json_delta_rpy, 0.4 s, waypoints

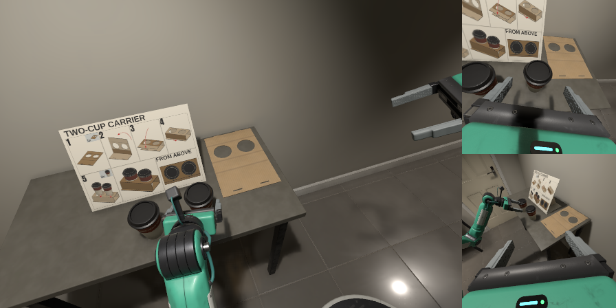R 435 -95 382, 55 68 -49, 78 -63 0, 110. L 617 367 168, 73 -34 -59, -42 -91 1, 110. Base. Camera 278 420 689, 63 -32 -71, -50 -86 -6

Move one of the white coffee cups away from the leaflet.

{"right": {"position": {"x": -0.2, "y": -0.2, "z": 0.1}, "rotation": {"roll": 0.1, "pitch": -0.1, "yaw": 0.0}}, "left": {"position": {"x": 60.7, "y": -26.8, "z": -51.6}, "rotation": {"roll": 0.7, "pitch": 1.2, "yaw": 0.5}}}
